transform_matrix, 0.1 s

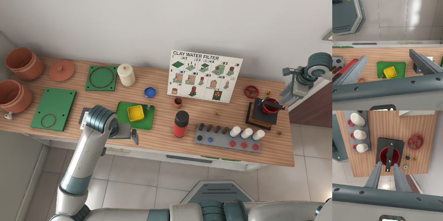R 581 -182 949, -1 0 -100, 94 -34 -1, 34. L 364 564 993, 0 0 -100, 0 100 0, 128. Base. Camera 140 375 1827, 40 0 -92, -1 -100 0
right matrix: 0.343 0.939 -0.013 0.581 0.939 -0.343 -0.002 -0.182 -0.006 -0.012 -1.000 0.949; gripper: 0.034
left matrix: -1.000 -0.001 -0.003 0.364 -0.001 1.000 -0.002 0.564 0.003 -0.002 -1.000 0.993; gripper: 0.128
base: 0.000 0.000 0.000

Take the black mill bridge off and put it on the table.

right matrix: 0.334 0.943 -0.005 0.589 0.943 -0.334 -0.002 -0.176 -0.004 -0.004 -1.000 0.943
left matrix: -1.000 -0.001 -0.002 0.363 -0.001 1.000 -0.002 0.563 0.002 -0.002 -1.000 0.994
